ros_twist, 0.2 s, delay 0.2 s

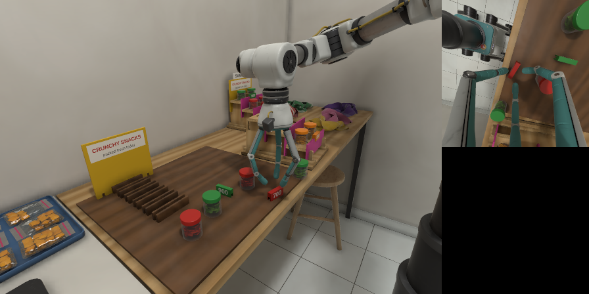R 358 -23 61, -2 1 -100, 98 -21 -2, 37, tips 0 -25 200, 21 12 200, -22 13 200. Base. Camera 103 471 370, 62 -70 -36, -76 -64 -6

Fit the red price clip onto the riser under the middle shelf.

twist: {linear: {x: -0.004, y: 0.001, z: -0.049}, angular: {x: 0.00, y: 0.00, z: 0.00}}
gripper: {position: 0.028}
thumb: {thumb_x: 0.000, thumb_y: -0.001, thumb_z: -0.005}
index: {index_x: 0.002, index_y: 0.003, index_z: -0.005}
middle: {middle_x: -0.002, middle_y: -0.001, middle_z: -0.005}
cmd_vel: {linear: {x: 0.000, y: 0.000}, angular: {z: 0.00}}
